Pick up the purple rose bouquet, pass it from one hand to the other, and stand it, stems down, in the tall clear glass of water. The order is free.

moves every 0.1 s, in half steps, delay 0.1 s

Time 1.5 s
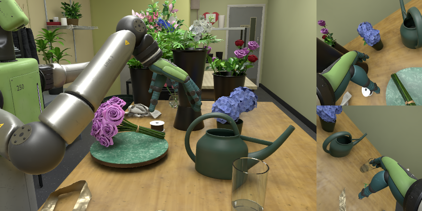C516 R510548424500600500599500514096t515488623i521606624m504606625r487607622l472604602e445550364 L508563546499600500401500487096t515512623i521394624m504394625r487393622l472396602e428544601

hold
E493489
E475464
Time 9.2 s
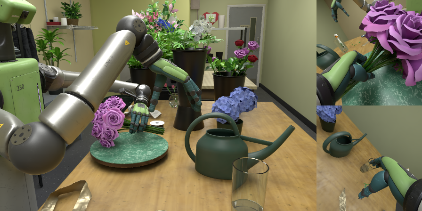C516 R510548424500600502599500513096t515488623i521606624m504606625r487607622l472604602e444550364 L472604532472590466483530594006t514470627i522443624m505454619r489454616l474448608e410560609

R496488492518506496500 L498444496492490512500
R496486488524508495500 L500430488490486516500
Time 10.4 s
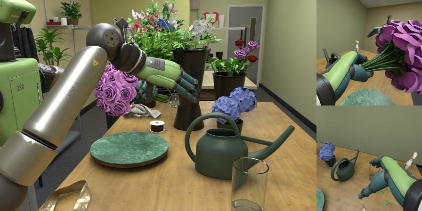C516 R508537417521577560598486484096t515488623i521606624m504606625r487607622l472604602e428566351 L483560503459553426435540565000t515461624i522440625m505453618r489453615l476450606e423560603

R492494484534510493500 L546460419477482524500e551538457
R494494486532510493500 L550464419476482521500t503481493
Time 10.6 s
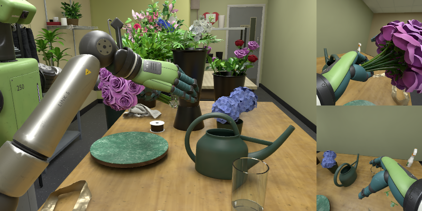C516 R507536416526568568596485478096t515488623i521606624m504606625r487607622l472604602e424570349 L488555494459543420428539557000t515461624i523439626m505453618r489454615l476450606e429565598

R494496488532512493500 L550466419476482521500i498514495e551530449
R494498488534512493500 L552470417476482521500e551528445
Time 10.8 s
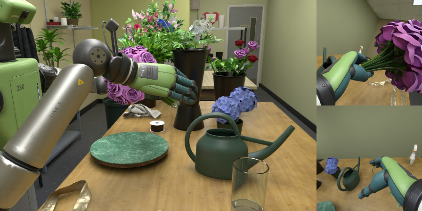C516 R507535414531559575595485472096t515488623i521606624m504606625r487607622l472604602e420574348 L493551485462533414421537549000t515461624i523439626m505453618r489454615l476450606e435568592

R494498486534512493500 L554474415476480521500
R494500488534512491500 L556476415476480521500
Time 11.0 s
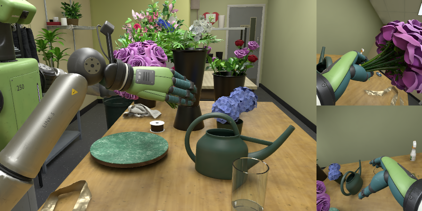C516 R507534413536548580593487466096t515488623i521606624m504606625r487607622l472604602e417579348 L499548475465522409415535540000t515461624i522440625m505453618r489454615l476450606e440570586

R494500490534512491500 L556478417476482521500
R494502490534512493500 L556478417474482521500
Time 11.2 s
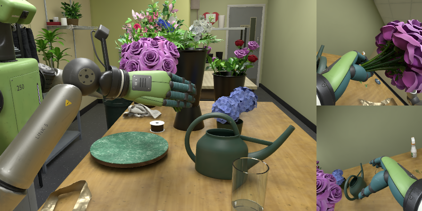C516 R506534412541536584591488460096t515488623i521606624m504606625r487607622l472604602e413584349 L505545466471511405410531531000t515461624i522440625m505453618r489454615l476450606e446571579

R494504490534512493500 L558482417474482519500
R494504490532510493500 L558484421476482519500
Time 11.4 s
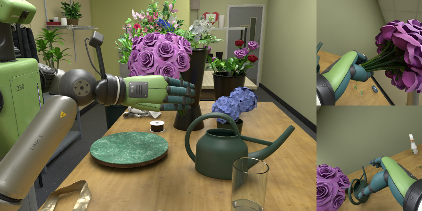C516 R506534411546524586589492455096t515488623i521606624m504606625r487607622l472604602e411589351 L512542457476499403406526523000t515461624i522440625m505453618r489454615l476450606e451573570

R494504492530510493500e479546524 L554488427478482518500
R494504494526510493500 L547488439480484516500
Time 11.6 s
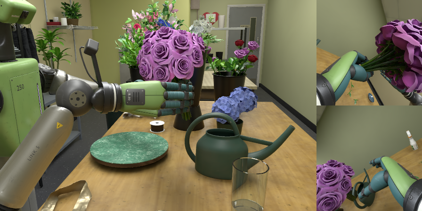C516 R505533410550512586587495451096t515488623i521606624m504606625r487607622l472604602e408594354 L518540449482489402403521515000t515461624i522440625m505453618r489454615l476450606e455574562

R496504494522508494500 L537492451484488512500
R498504496518506496500 L529494465488490510500
